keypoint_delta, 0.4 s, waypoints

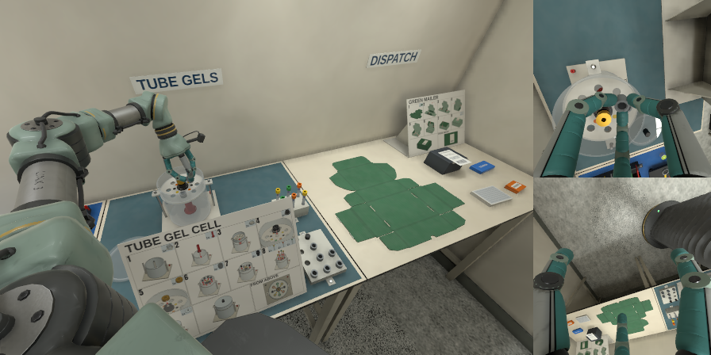R 541 203 -95, 0 100 0, -84 0 54, 142, tips 0 -82 147, 71 41 147, -71 41 147. L -265 481 574, 24 96 -16, 63 -28 -72, 17, tips 0 16 146, 14 -9 146, -14 -8 145. Base. Head 33 40. Camera 1549, 0 65 76, 100 0 0

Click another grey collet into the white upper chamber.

R500500500500500500500500500 L501516500492503510511495488t500492496i490506495m508506495 B500500500
